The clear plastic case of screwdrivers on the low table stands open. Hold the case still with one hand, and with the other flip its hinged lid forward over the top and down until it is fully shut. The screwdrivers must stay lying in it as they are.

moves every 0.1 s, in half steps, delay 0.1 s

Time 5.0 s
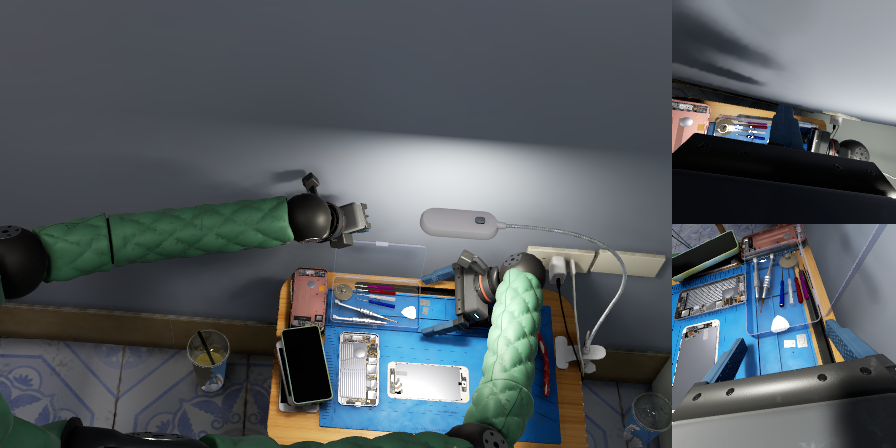C555 R576945512423564504506500600110e577865397 L544913537554572544582442495000e394858474

R483508498 L498520504
R484506501 L499518502
R491502500 L498510499
R496498498
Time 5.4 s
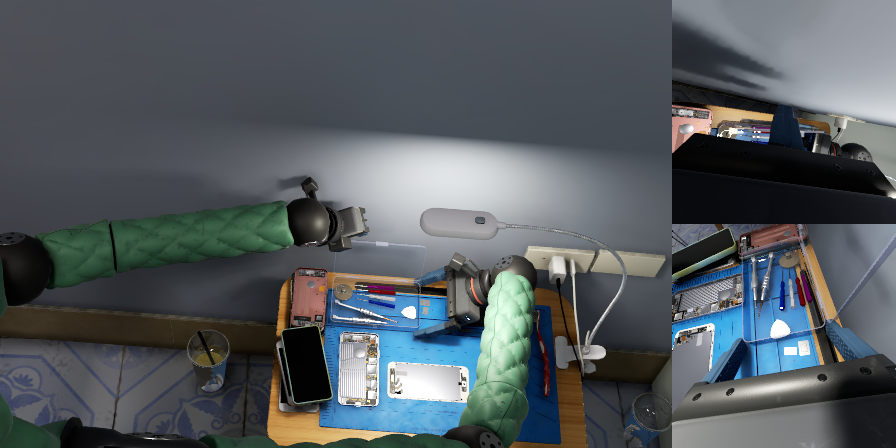C555 R573948512423564504506500600110e576867397 L544918538554572544582442495000e396860472

L498496499
R499496497500502500497
Re492502520
R498496499500500500500
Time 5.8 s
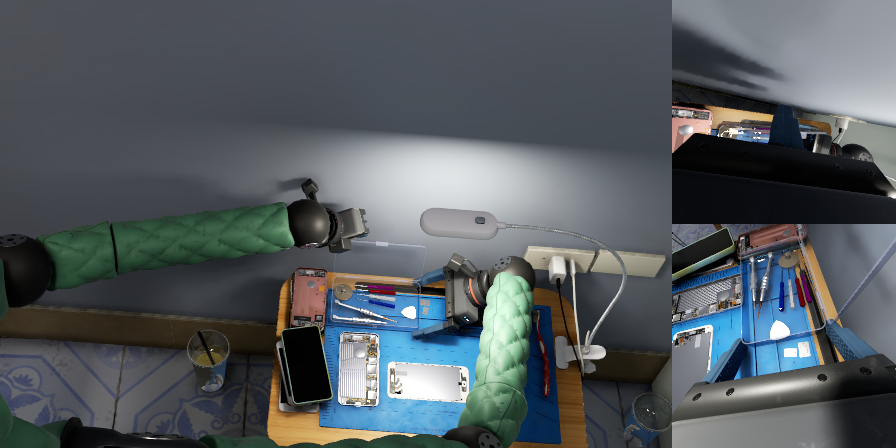C555 R572948512423564505506500600110e576867397 L544919538553572544582442495000e396860472

R498494499500500500497
hold
R499496497500500500497
hold
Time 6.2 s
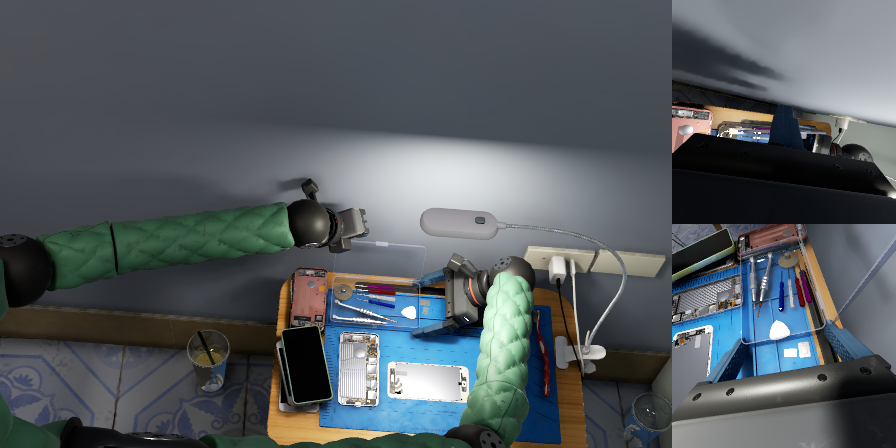C555 R572948512423564505506500600105e576866397 L544919538553572544582442495000e396860472

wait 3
L499492479e508498497
L500488457
L502488445
L503494437
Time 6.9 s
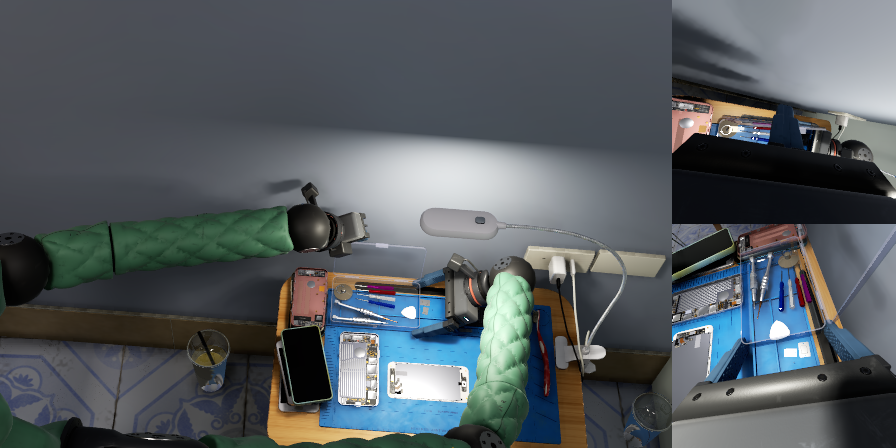C555 R572948512423564505506500600105e577866397 L544918534554572544582442495000e394861473

L503504437e505518487
L503512438e507518486
L503520441e510524480
L503528441e512528477
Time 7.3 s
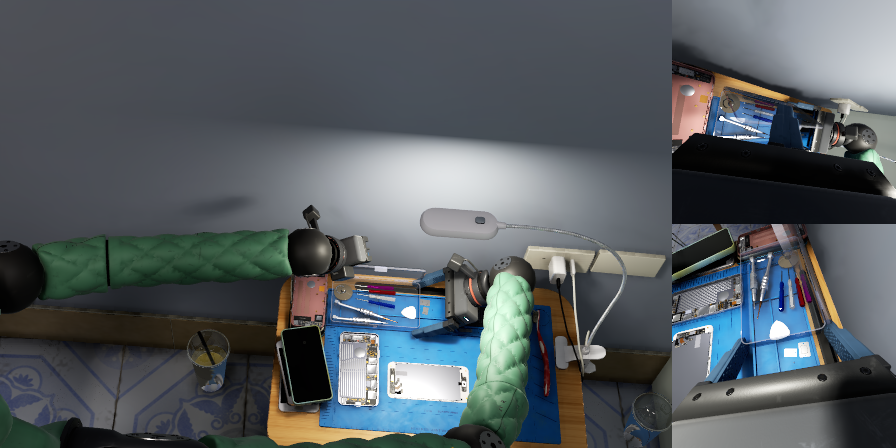C555 R572948512423564505506500600105e576866397 L545919521553572544582442495000e392865471

L502532452
L503536459
L503538468
L502534474
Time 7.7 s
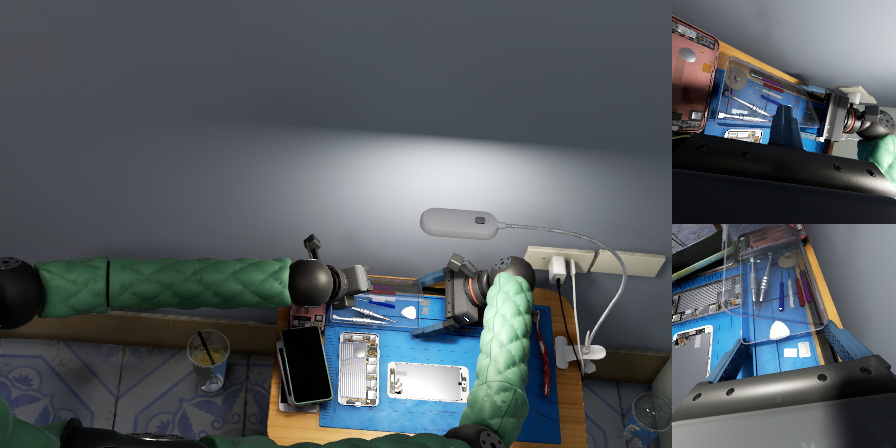C555 R572948512423564505506500600105e576866397 L546927510554572544582442495000e392871467

L501534480e519514481
L503532486e520510483
L503526490
L499518493
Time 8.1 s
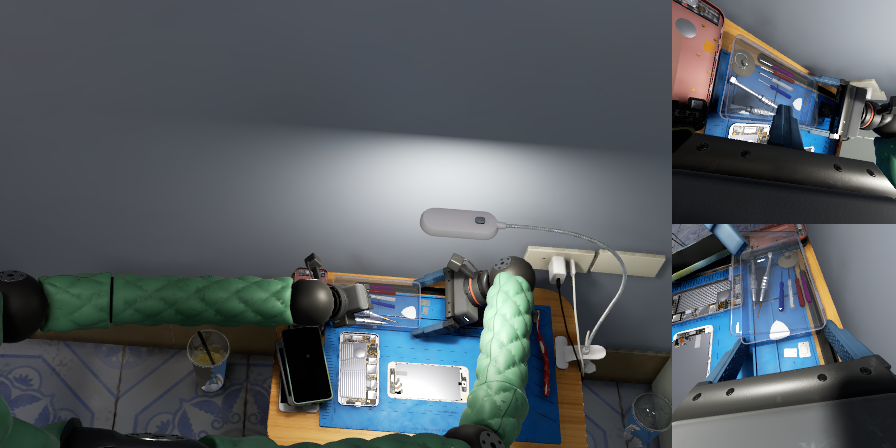C555 R572948512423564505506500600105e576866397 L547935506554572544582442495000e394875463

L500514496
L499512497
L499512497
L498516499
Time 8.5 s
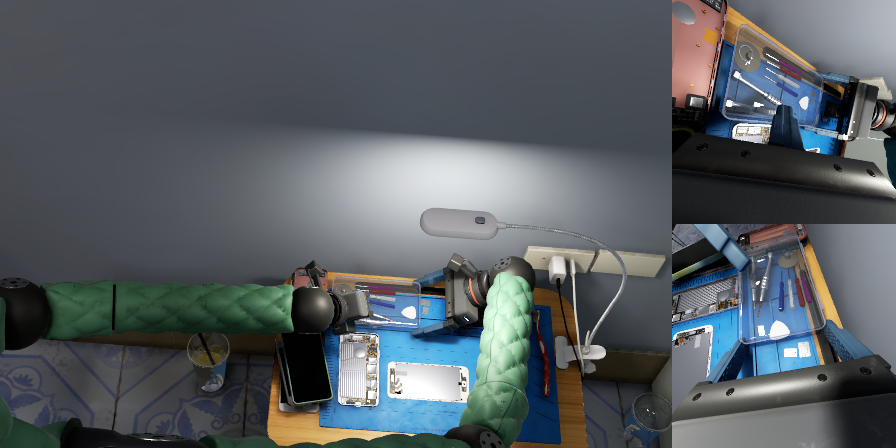C555 R572948512423564505506500600105e576866397 L547939505554572544582442495000e395877461

L498520499
L498522499
L498518499
hold
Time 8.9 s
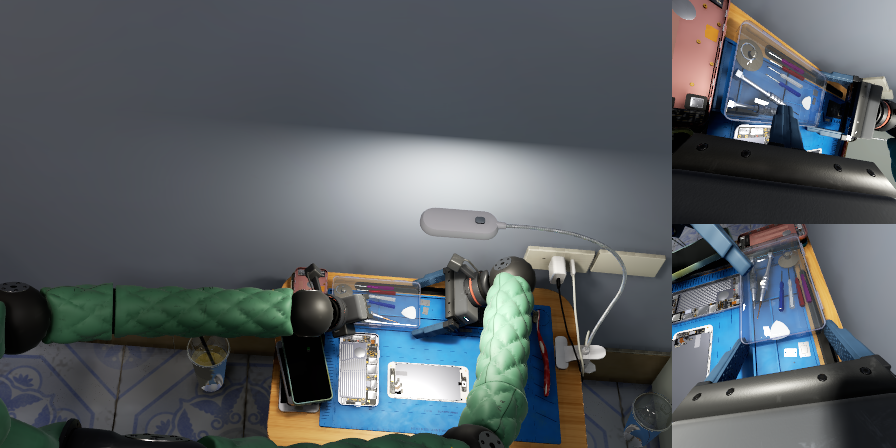C555 R572948512423564505506500600105e576866397 L547941505554572544581442495000e395878460

hold
R498496499500500500505 L498500499e513490500
L496480498499500502517e510486507
L492454494499500502500e499484515
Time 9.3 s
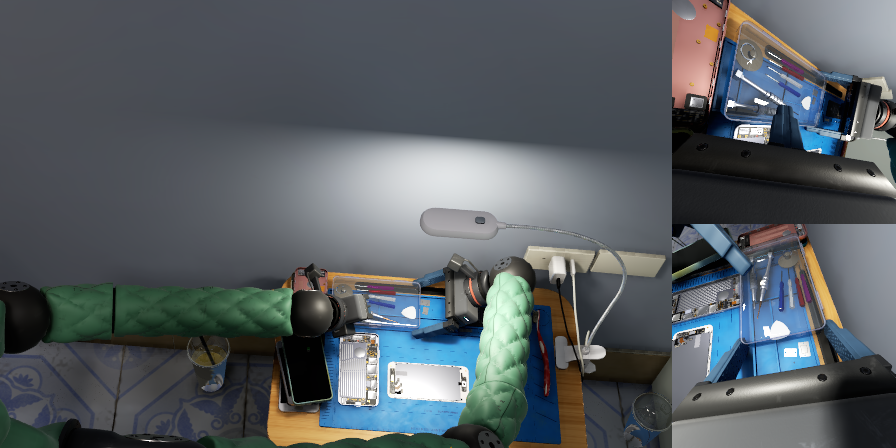C555 R572948512423564505506500600110e576866398 L547940505554572544581442495000e395877461

L486432488499500502540e487482520
R497494496 L476418481500500500540e476482524
R502492496 L466422474500500500540e468486522
R511486497 L467430472500500500540e472488519
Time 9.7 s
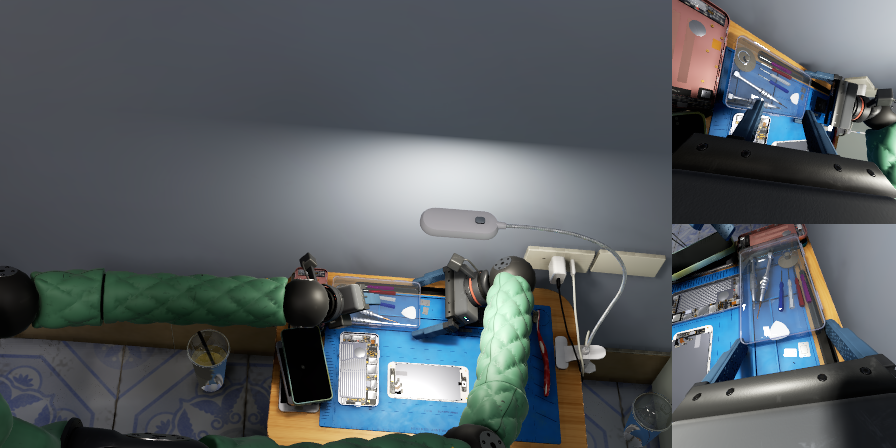C555 R572948512423564505506500600110e576866397 L543927502553572544582442495065e390874466

R521478498 L472436476500500500535e477488518
R526472498 L480452483
R529468497 L484466487
R531460496 L491482491
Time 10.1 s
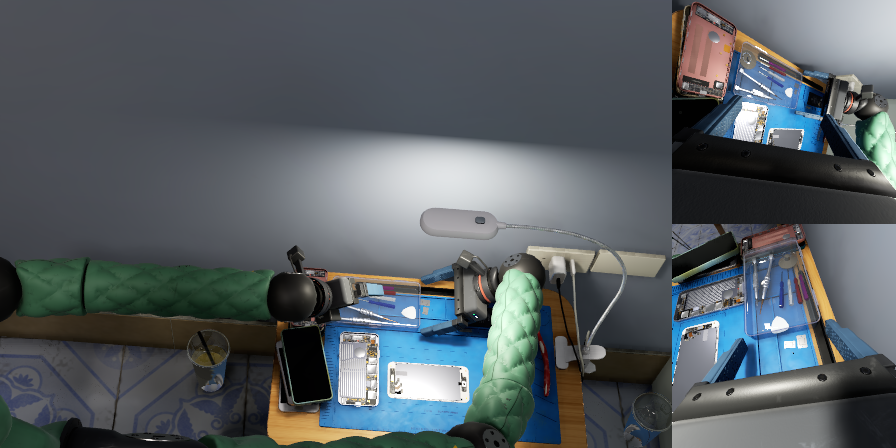C555 R577944512423564505506500600110e577864397 L538915498553572544582443495110e383872470

R531450496 L497492496
R536444496
R536444496
R529452497
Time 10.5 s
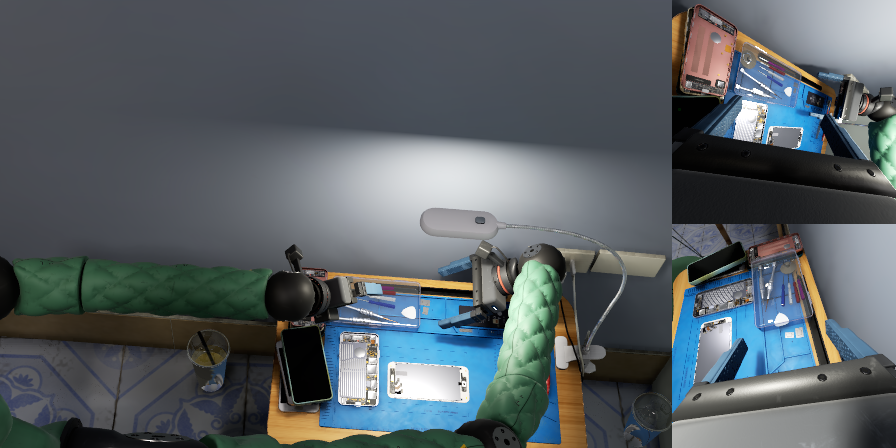C555 R585935511423564505506500600110e580860397 L537914497553572544582443495110e382872470

R520464497
R508482497
R504490497
hold
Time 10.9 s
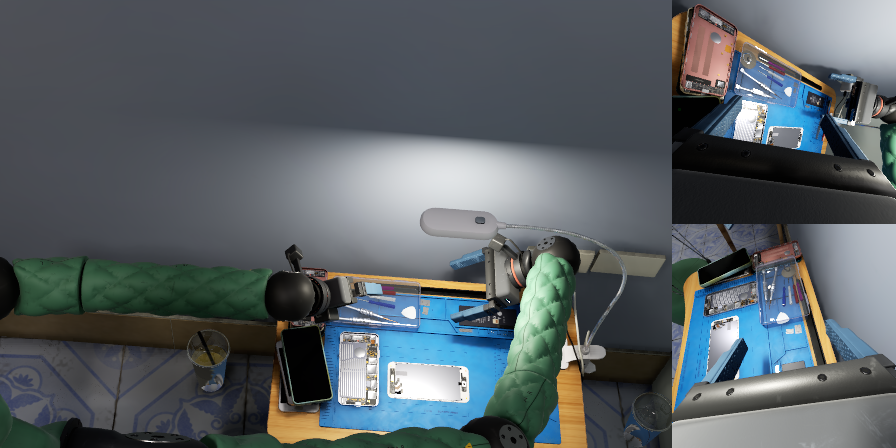C555 R589929511423564505506500600110e582857396 L538914497553572544582443495110e382872470

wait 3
R496496498
R496496500
hold
hold
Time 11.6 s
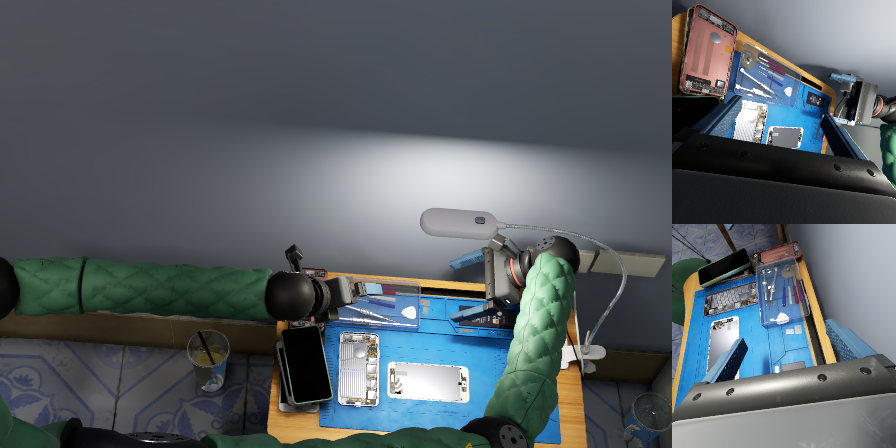C555 R588929511423564505506500600110e582857396 L538914497553572544582443495110e382872470

hold
hold
hold
hold
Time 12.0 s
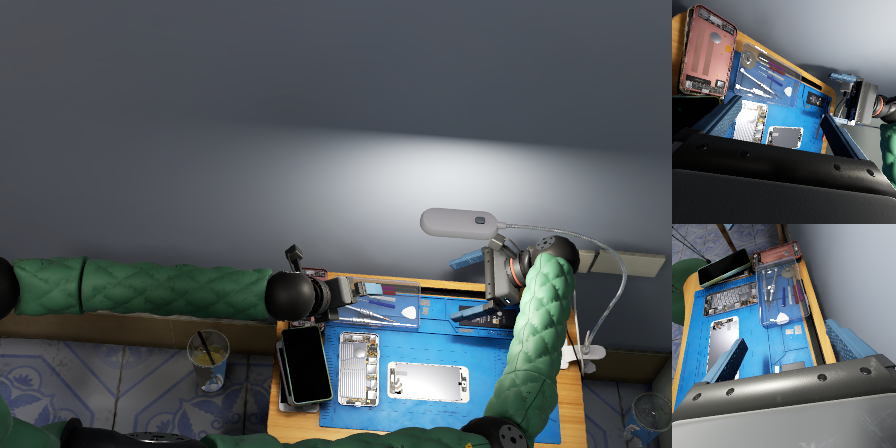C555 R588929511423564505506500600110e582857396 L538914497553572544582443495110e382872470

hold
hold
hold
hold
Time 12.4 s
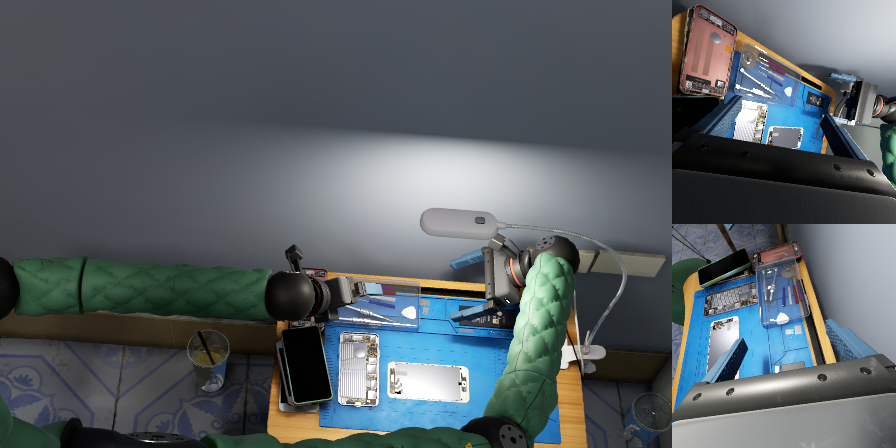C555 R588929511423564505506500600110e582857396 L538914497553572544582443495110e382872470

done
